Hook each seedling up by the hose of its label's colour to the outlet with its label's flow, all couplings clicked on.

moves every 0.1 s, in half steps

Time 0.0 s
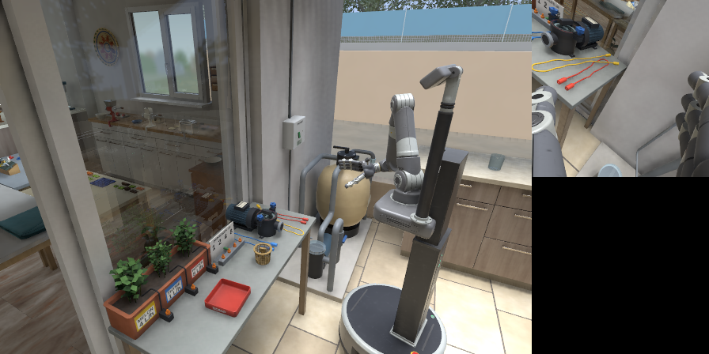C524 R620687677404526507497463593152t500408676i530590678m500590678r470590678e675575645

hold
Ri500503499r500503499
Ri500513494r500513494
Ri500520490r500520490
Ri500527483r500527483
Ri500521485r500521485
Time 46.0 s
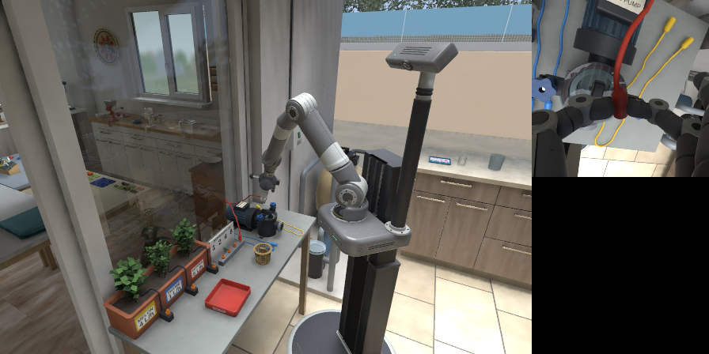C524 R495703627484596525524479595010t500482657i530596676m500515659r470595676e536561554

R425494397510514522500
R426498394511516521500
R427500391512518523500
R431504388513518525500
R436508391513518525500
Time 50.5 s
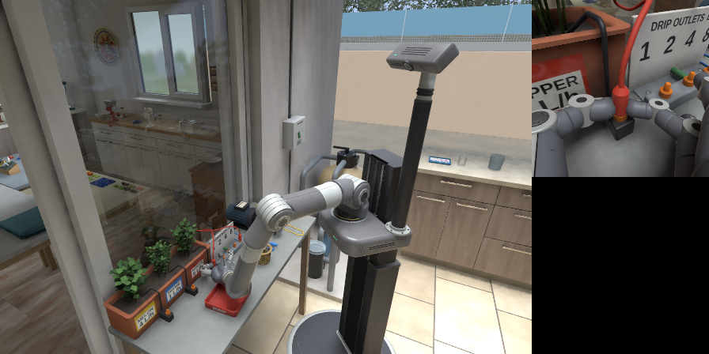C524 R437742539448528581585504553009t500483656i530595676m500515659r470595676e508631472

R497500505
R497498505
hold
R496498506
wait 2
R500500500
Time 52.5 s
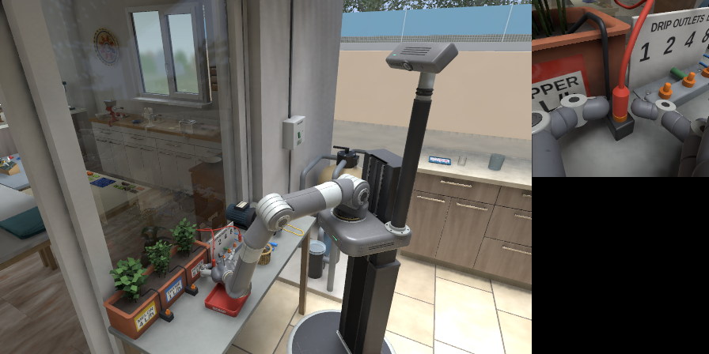C524 R437741539448528581585504553024t500475657i530612667m500523660r470613666e508631472

Ri500513490r500512491
R500498500t500499500i500510492m500501500r500508493
R501494497i500506495r500504496
R506488492r500502498
R509480482t500499501
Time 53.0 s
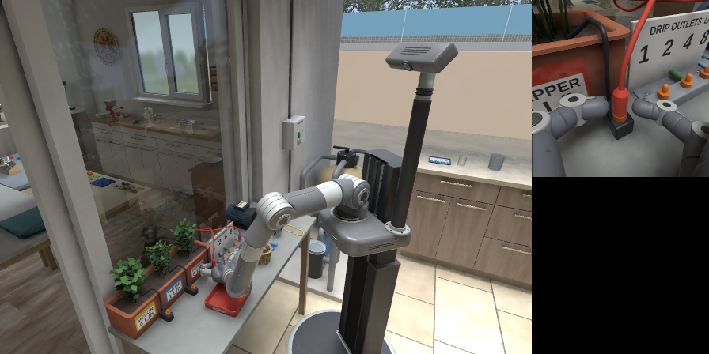C524 R438740538448528581585504553026t500474657i530624658m500524660r470624657e508629471

R509466476
R504448473
R502432480498500501500
R499418492494500500500
R504412505488500496500
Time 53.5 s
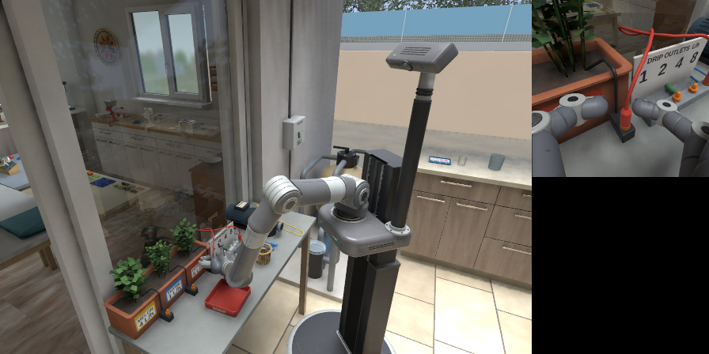C524 R438722533448531579584505553027t500474658i530624657m500524660r470624657e513613470

R514414523480502492500
R528426539475504489500
R544446555469506483500
R560468564463510479500
R573490572460514475500
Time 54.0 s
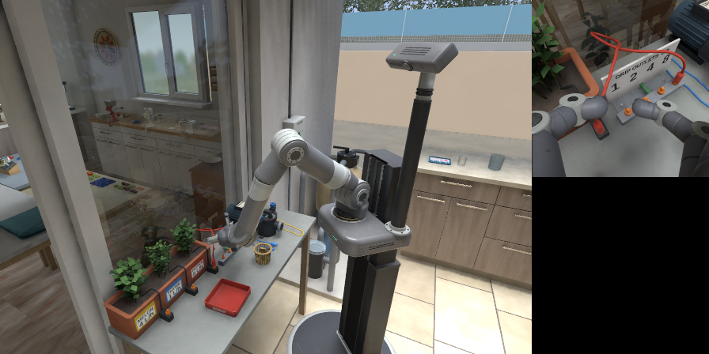C524 R451708546459559569588507547027t500474658i530624657m500524660r470624657e520580490

R583506577461514473500
R586514579463516472500
R589516576466518474500
R593516574470518479500
R594516572473518482500t500499500m500502500
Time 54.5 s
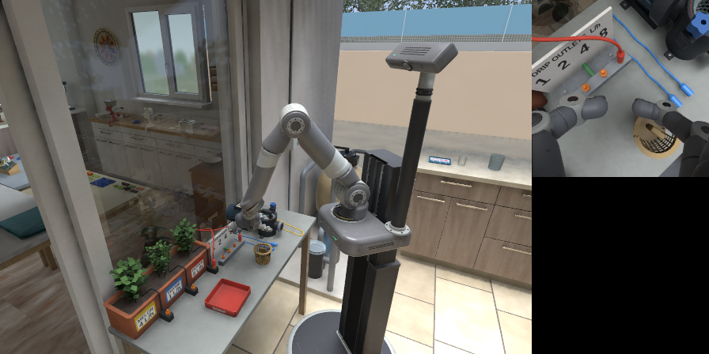C524 R476712567484585551595499531027t500474658i530624657m500524660r470624657e527564518

R595518569476518485500
R592524566477516487500t500496500m500504500
R585534558480516490500
R577542552481516494500t500495500m500505500
R569554542482514498500t500496500
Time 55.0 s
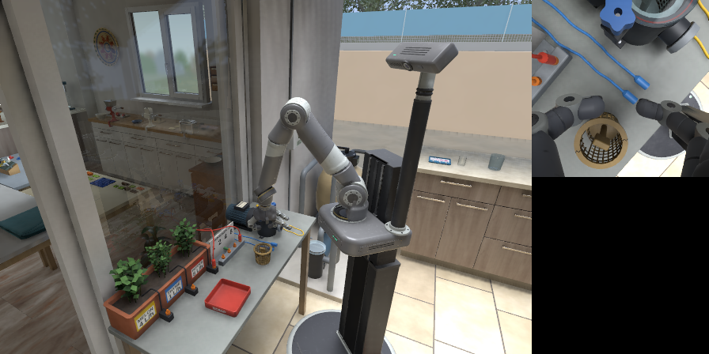C524 R499721583498594534598496517037t500469658i530624657m500529660r470624657e529562538

R560560533485512501500t500495500m500505500
R551558525488510502500t500496500
R540546518490508501500
R525530513492506503500
R516516509496504501500
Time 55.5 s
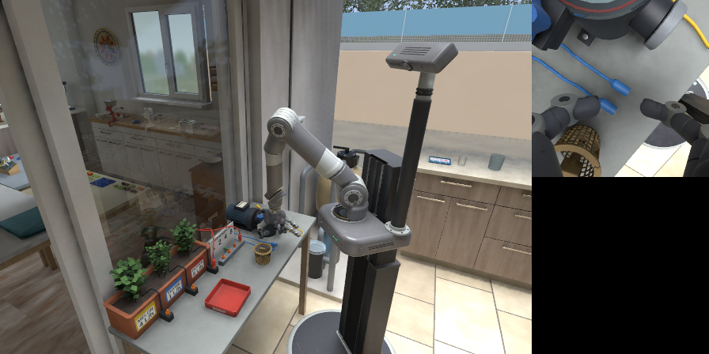C524 R510733588499597524600499509045t500465658i530624657m500533660r470624657e517573539

hold
hold
hold
R500512500
R501526502
R501542504500498500500
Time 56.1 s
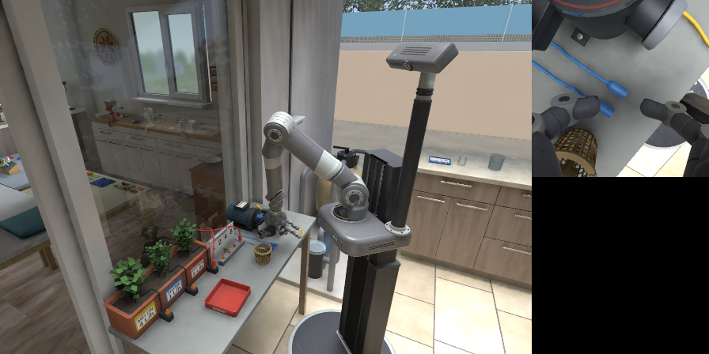C524 R511736589499597524600499509045t500465658i530624657m500533660r470624657e513577535

R499552504
R501552504
R501546502502500499500
R501536502
R501528502
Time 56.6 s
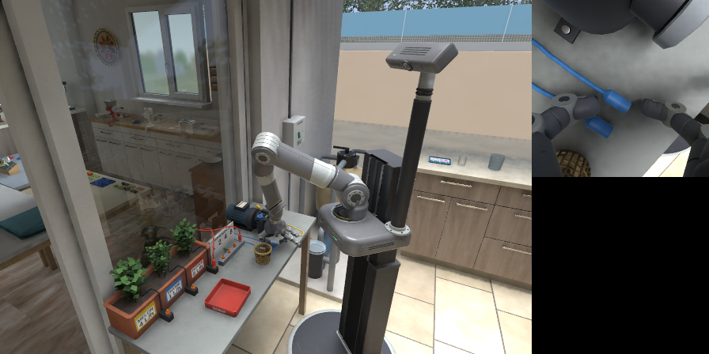C524 R511749589499597525600498510045t500465658i530624657m500533660r470624657e501595528

R500518500
R501510497
hold
R500500500
hold
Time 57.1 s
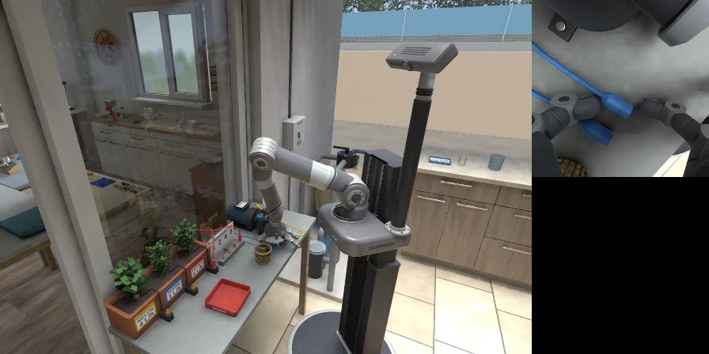C524 R511752589499597525600498510045t500465658i530624657m500533660r470624657e499598527

Rt500503500m500495500
hold
Rt500505500m500495500
Rt500506500m500495500
Rm500495500
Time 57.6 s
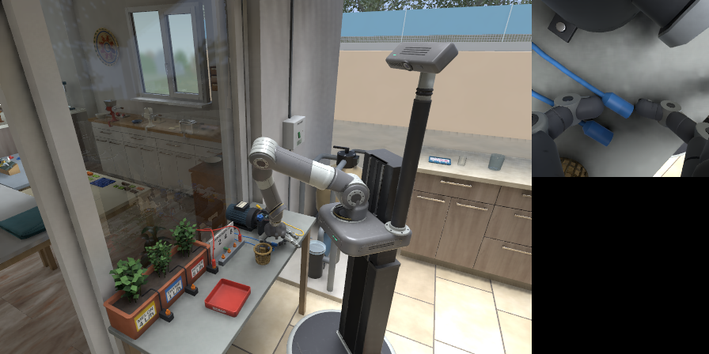C524 R511752589499597525600498510035t500469658i530624657m500527660r470624657e499598527

Rm500495500
Rt500499500m500499499
Rt500501499i500497503m500495498r500496503
Rt500504498i500493506m500492496r500493506
Ri500493506m500491496r500492506
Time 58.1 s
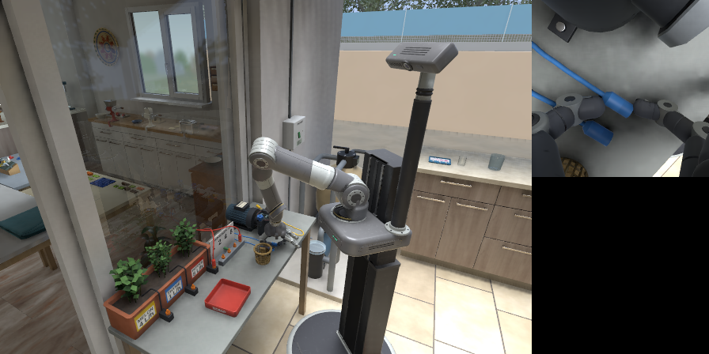C524 R511752589499597525600498510030t500471658i530621660m500524659r470621660e499598527

Rt500507498i500492506m500491497r500492506
Ri500492506r500492506
Ri500492506r500492505
Ri500492505m500491497r500492505
Rt500506497i500493504r500492505
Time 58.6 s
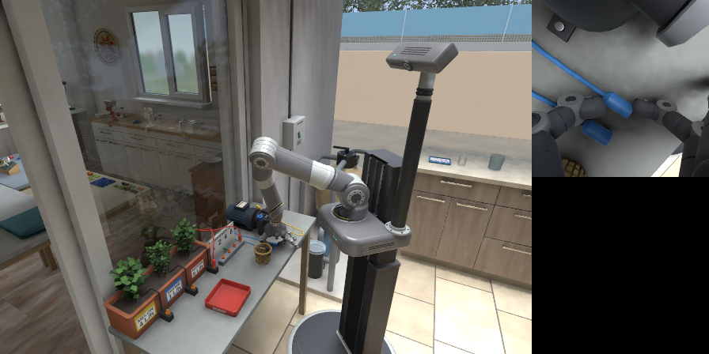C524 R512752589500597525599498510029t500471658i530609669m500523659r470615664e499598527

R500500500
R506498500i500494504r500492505
R518496498i500493504r500492505
R537496496i500495502r500492505
R552498497t500505498i500499500m500493498r500493504e493518485
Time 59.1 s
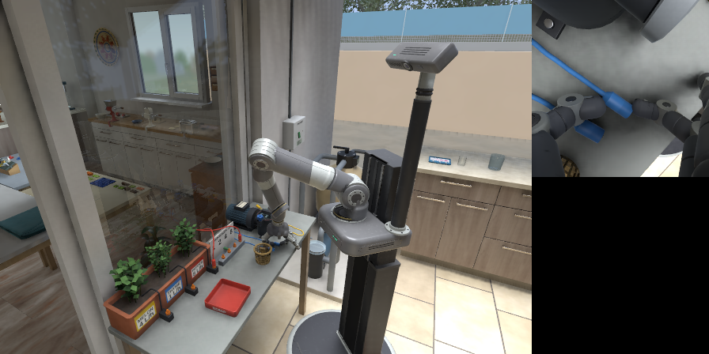C524 R516751589499597525599498510029t500472658i530599675m500523660r470607669e499599525

R560498497t500504498i500498501m500494498r500494504e492522488
R560500497t500503499i500497501m500496499r500495503
R558502495i500499500r500496503
R547502497i500502498r500498501
R531502498i500504498r500501500
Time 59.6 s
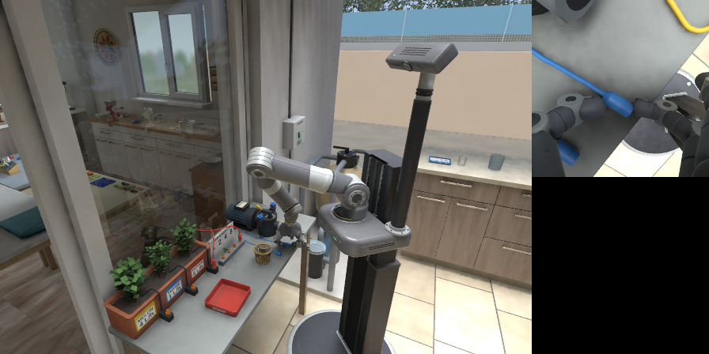C524 R531752588499597525599498510029t500471658i530598675m500524660r470600674e496606522

R516502499
Ri500503499
hold
Rt500503498i500499500r500499500
Rm500495498
Rt500502499i500499500m500497499
Rt500500501i500502500m500499500r500501500
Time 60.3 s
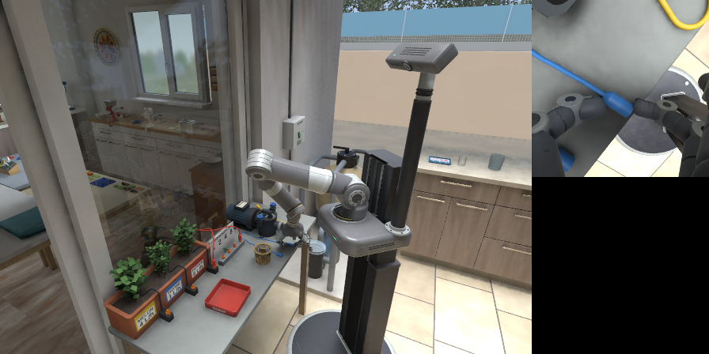C524 R533752588499597525599498510030t500471658i530600673m500524660r470601673e495608522

Rt500498500m500502500
Rt500497500i500501500m500503500
Rt500496500m500504500
Rt500495500i500506496m500506500r500506496
Rt500497500i500514491r500514491
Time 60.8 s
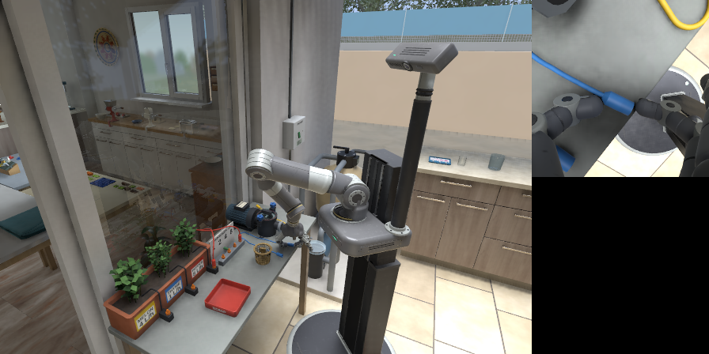C524 R533752588499597525600498510039t500467658i530604672m500529661r470603672e495608522

Rt500499500i500515490r500516489
Ri500514490r500514490
Ri500509492r500510493
Ri500506495m500500499r500506495
hold
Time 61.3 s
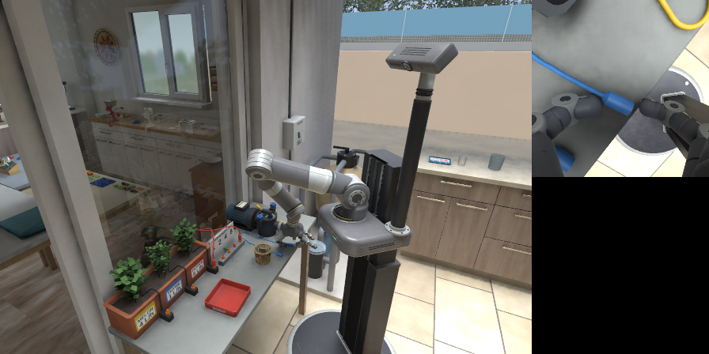C524 R533752588499597525600498510043t500466658i530623659m500532661r470623658e495608522

Ri500502498r500502498
hold
Ri500501499
R500496500i500504496
R500492500
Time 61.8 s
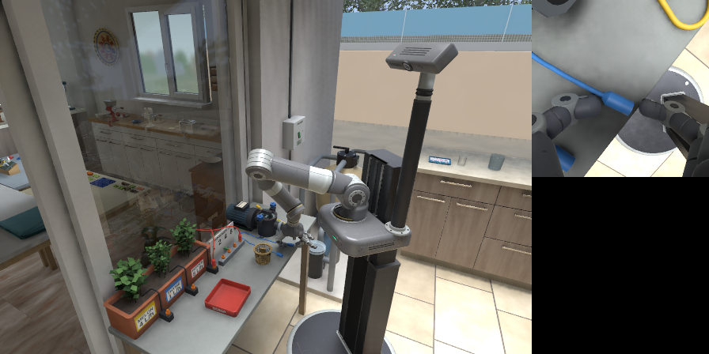C524 R533751588499597525600498510042t500466658i530622659m500532660r470623659e495607522

R502486499500502500500r500503497
R502480499498508501500
R504480499494520500500
R506486498492538501500
R508490497491550499500
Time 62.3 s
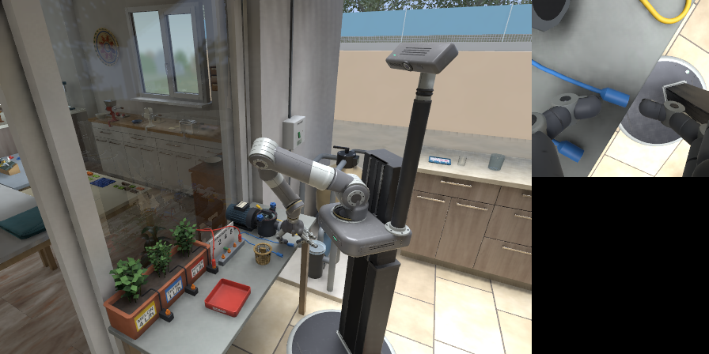C524 R534747587502598521600499493042t500466658i530622659m500532660r470622659e500597529

R509490495489558498500
R509492495491554497500
R508494499495542497500
R506496498497534497500
R504498494495532497500t500502500i500503497m500499500r500502498
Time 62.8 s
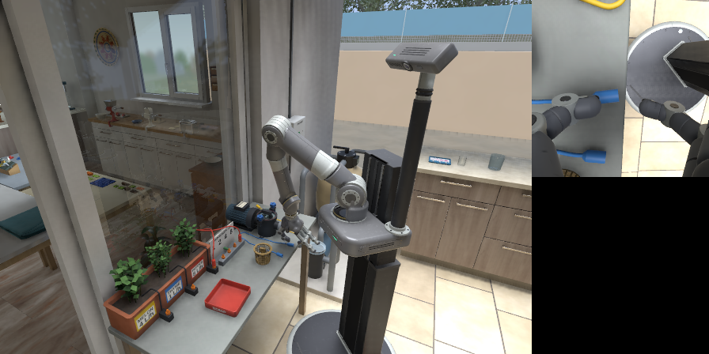C524 R537745586512599512587495450043t500466658i530622659m500532660r470622659e513582554

R506498498495532497500t500503499i500502498m500498499
R504496501497532497500t500505498i500500499m500494498r500500499e565482586
R504496499498532494500t500502499i500503497m500498499r500503497
R503498495498534494500t500501500m500499501
R498498501497544492500m500499500r500505496
